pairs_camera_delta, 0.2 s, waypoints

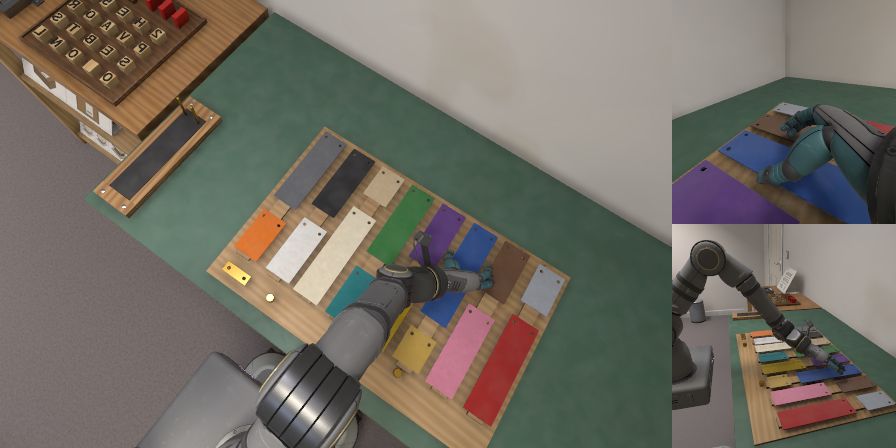R 264 76 843, 37 -33 87, 89 40 -23, 63, tips 13 2 105, 18 77 106, 4 78 105. Base. Camera 1702, 4 -34 -94

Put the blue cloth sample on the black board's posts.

position x=-1 y=+5 z=+15 grip=-6 thumb thumb_x=+0 thumb_y=+7 thumb_z=+0 index index_x=+0 index_y=-3 index_z=+0 middle middle_x=+0 middle_y=-2 middle_z=+0 | base forward=+0 left=+0 turn_left=+0.0
